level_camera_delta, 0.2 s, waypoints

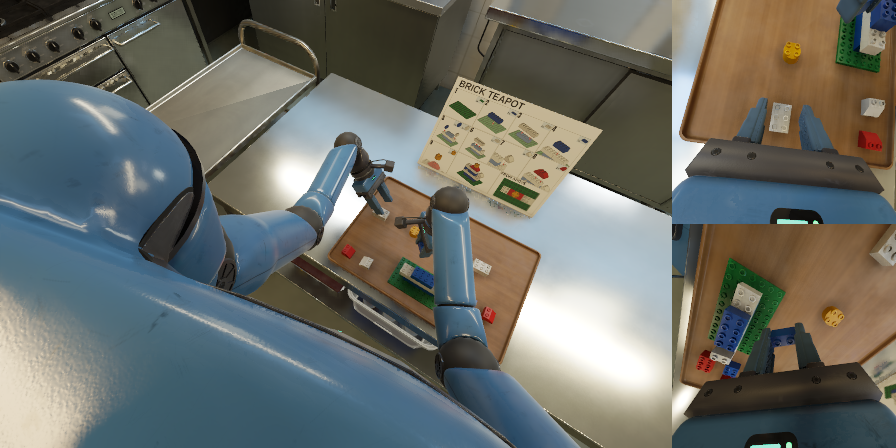R 244 761 358, 0 100 0, -12 0 99, 31. L 147 782 515, 52 79 -34, -55 0 -84, 46. Base. Camera 1696, 0 87 49, 100 0 0

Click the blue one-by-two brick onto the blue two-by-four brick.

R476491477500541501469 L500500500 B500500500
